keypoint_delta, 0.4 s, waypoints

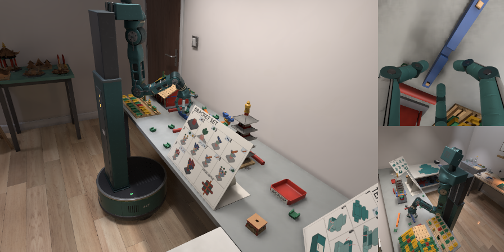R -4 674 1564, 0 100 0, -86 0 -51, 50, tips 0 -34 152, 29 17 153, -29 17 152. Base. Camera 729, 2 45 89, 100 -5 0

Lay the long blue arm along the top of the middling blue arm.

R500529500505500502497500498t500500500i500500500m499500500 B500500500
